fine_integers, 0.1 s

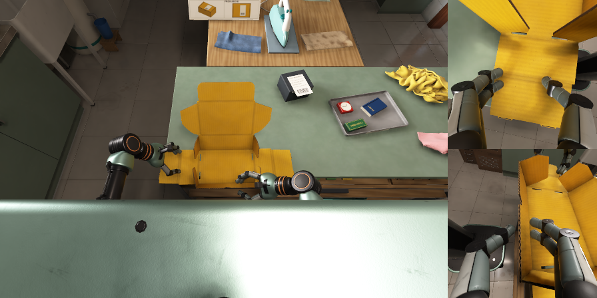R 279 -64 903, 13 76 -64, 97 2 22, 24, tips 0 -21 146, 12 20 146, -12 20 147. L 392 191 873, 12 -47 -87, -99 -13 -7, 64, tips 0 41 146, 12 -39 147, -12 -40 147. Base. Head 0 66. Camera 107 0 1628, 41 0 -91, 0 -100 0
27894,-6380,90321,-16497,-18753,-9956,2376,0,-2085,14562,1152,2001,14643,-1151,2001,14704,39225,19130,87255,20847,-18670,6077,6379,0,4127,14554,1152,-3945,14677,-1151,-3979,14690,0,0,0,17,11504

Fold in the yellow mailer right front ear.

28019,-6421,90311,-16499,-18769,-9941,1544,0,-1591,14561,1151,1533,14642,-1151,1404,14702,39123,19075,86212,20856,-18755,6139,4906,0,3674,14540,1152,-3947,14657,-1151,-3850,14767,1,2,-1,45,11497
